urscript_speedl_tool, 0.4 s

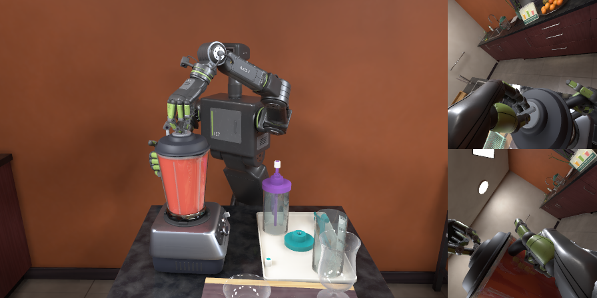R -161 375 1046, 61 -18 -77, -79 -4 -61, 0, tips 67 94 79, 22 40 63, 5 39 55, -12 38 56, -29 45 69. L -120 265 999, 0 100 0, 71 0 70, 5, tips 15 -41 124, 23 -60 126, 6 -61 125, -10 -40 65, -21 -39 59. Base. Camera 1604, 0 31 95, 100 1 0

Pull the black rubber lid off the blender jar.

speedl(in_tool([0.000, 0.000, 0.000, 0.00, 0.00, 0.00]), a=5) # right
rq_move(255) # right
set_thumb([0.000, 0.000, 0.000]) # right
set_index([0.000, 0.000, 0.000]) # right
set_middle([0.000, 0.000, 0.000]) # right
set_ring([0.000, 0.000, 0.000]) # right
set_little([0.000, -0.001, -0.003]) # right
speedl(in_tool([0.000, 0.000, 0.000, 0.00, 0.00, 0.00]), a=5) # left
rq_move(255) # left
set_thumb([0.004, -0.036, -0.022]) # left
set_index([-0.004, 0.021, -0.010]) # left
set_middle([-0.001, 0.016, -0.009]) # left
set_ring([0.000, 0.000, -0.007]) # left
set_little([0.001, 0.000, -0.006]) # left
set_base([0.000, 0.000, 0.000])
